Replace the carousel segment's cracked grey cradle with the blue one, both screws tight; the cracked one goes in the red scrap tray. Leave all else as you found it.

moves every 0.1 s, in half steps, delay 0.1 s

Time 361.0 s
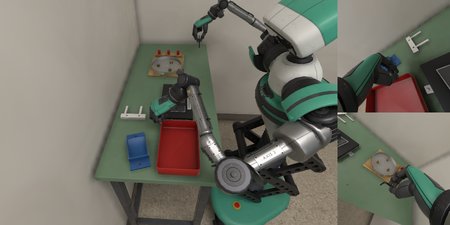C544 R547631531500600500400500507000t515539624i524554626m506553625r490543556l478541551e646619518 L492650387500600500600500509001t515462624i523447625m506445625r491459562l479461557e545627313

L453500407498490501500e526486448
L453498407498490501500e525488455
L453500407500488500500e525492459
L455504411500490500500e523492465
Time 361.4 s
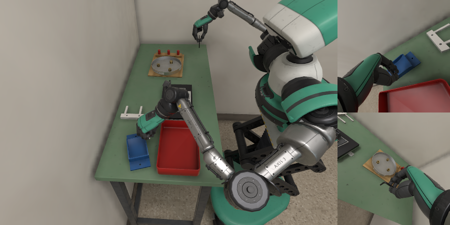C544 R547631531500600500400500507000t515539624i524554626m506553625r490543556l478541551e646619518 L482650367500600500599500517001t515462624i523447625m506445625r491459562l479461557e551625302

L458512418500490500500
L469536440501492502500
Rt501516494i498492497 L482556462
L492554484498498501500
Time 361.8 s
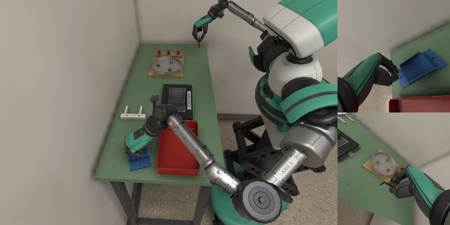C544 R547631531500600500400500507000t515539624i524554626m506553625r490543556l478541551e646619518 L473655351500600500597500523001t515462624i523447625m506445625r491459562l479461557e555624296

L497540495
L501522502
hold
hold
